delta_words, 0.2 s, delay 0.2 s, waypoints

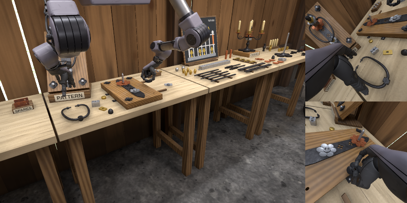R -39 432 1217, -2 98 -21, -88 8 46, 4, tips 15 32 109, 22 57 110, 5 45 63, -12 43 56, -28 40 51. L -423 349 893, 0 100 0, 6 0 -100, 96, tips 15 12 123, 26 -105 124, 5 -106 125, -16 -106 122, -40 -102 103. Base. Camera 1323, -1 43 90, 100 3 0

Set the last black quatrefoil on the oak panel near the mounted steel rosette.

R right 25 down 9 near 92 ccw 22 tipright 1 close 4t501511495i499490494m500500500r500499501l501499502 L up 1 tipaway 0 B500500500
